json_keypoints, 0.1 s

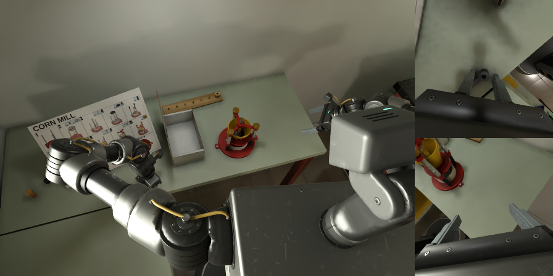R 586 -260 136, 31 54 -79, 87 -50 0, 108. L 389 420 21, 0 0 -100, -76 -65 0, 39. Base. Camera -38 243 1128, 49 -6 -87, -7 -100 2
{"right": {"points": [549.1, -324.7, 230.3, 530.6, -228.4, 136.0, 641.5, -292.3, 135.9]}, "left": {"points": [388.8, 419.8, 140.7, 367.0, 400.9, 20.6, 411.8, 439.0, 20.8]}, "base": [0.0, 0.0, 0.000]}

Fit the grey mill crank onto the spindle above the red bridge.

{"right": {"points": [549.1, -324.8, 230.1, 530.7, -228.5, 135.9, 641.6, -292.4, 135.8]}, "left": {"points": [388.8, 419.7, 140.6, 377.3, 409.5, 20.5, 401.6, 430.1, 20.7]}, "base": [-0.1, 0.0, 0.000]}
